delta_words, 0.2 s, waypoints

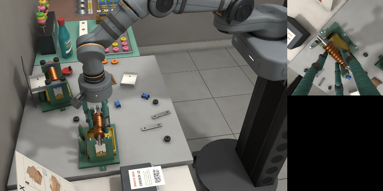R -149 712 706, 0 100 0, -99 0 -16, 52. Base. Camera 821, 0 64 77, 100 0 0

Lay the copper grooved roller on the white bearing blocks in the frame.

R tipaway 0 open 14
